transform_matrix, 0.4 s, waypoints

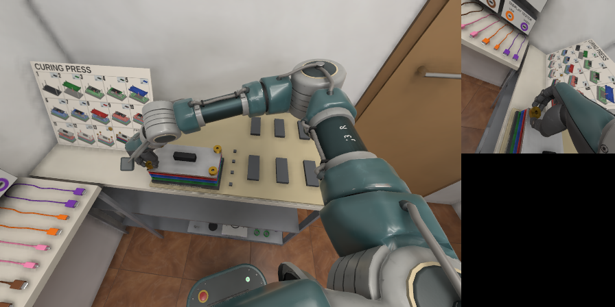R 486 123 107, 1 0 -100, 63 77 1, 18, tips 14 30 124, 24 63 126, 6 63 125, -10 43 56, -22 42 51. Base. Head -17 53. Camera 125 -24 566, 57 -17 -80, -29 -96 0
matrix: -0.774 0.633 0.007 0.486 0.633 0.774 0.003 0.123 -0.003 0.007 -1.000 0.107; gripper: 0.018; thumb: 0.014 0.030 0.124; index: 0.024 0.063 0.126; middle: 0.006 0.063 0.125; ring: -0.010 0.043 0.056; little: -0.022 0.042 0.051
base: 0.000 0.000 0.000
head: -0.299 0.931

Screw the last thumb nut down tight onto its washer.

matrix: -0.740 0.673 0.006 0.485 0.673 0.740 0.004 0.124 -0.002 0.007 -1.000 0.108; gripper: 0.003; thumb: 0.025 0.059 0.112; index: 0.021 0.048 0.120; middle: 0.006 0.050 0.119; little: -0.021 0.042 0.051
head: -0.297 0.931
